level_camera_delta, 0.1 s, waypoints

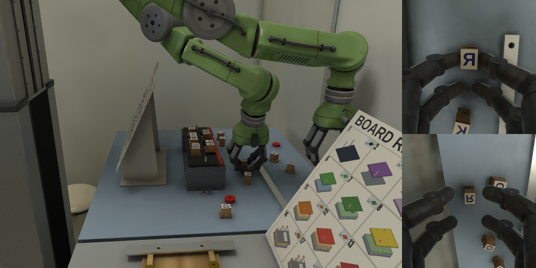R 306 342 723, 0 100 -1, -100 0 -6, 28, tips 18 -22 147, 18 22 147, -18 22 147, -18 -22 146. L 130 412 848, -3 96 28, 99 0 11, 14, tips 19 15 147, 18 -15 147, -18 -11 145, -18 11 146. Base. Camera 434, 1 36 93, 100 -2 0

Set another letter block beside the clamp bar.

R500500500500500500501t500500500i500499500m500499500r500500500 L501500501501500500486t500498500i500503499m500498501r500501501 B500500500
